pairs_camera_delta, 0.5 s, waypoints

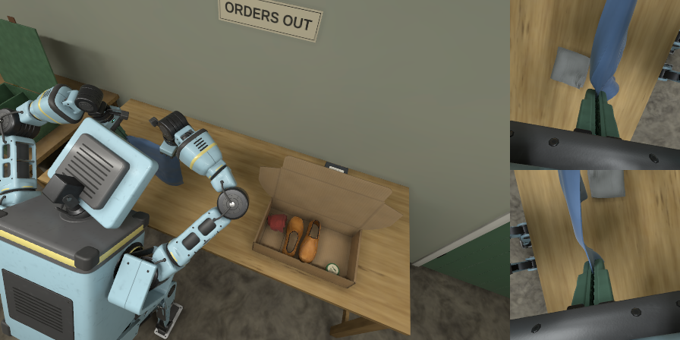R -318 -69 960, -29 35 89, 34 -83 44, 2. L -535 -134 1002, 9 50 86, -34 83 -44, 3. Base. Camera 1071, 6 -60 -79

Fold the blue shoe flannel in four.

R: position x=-1 y=+0 z=+0 rotation rx=+0.0 ry=+0.0 rz=-0.1 grip=-2 | L: position x=+0 y=+0 z=+0 rotation rx=+0.0 ry=+0.0 rz=-0.1 grip=-3 | base forward=-44 left=-60 turn_left=-1.4
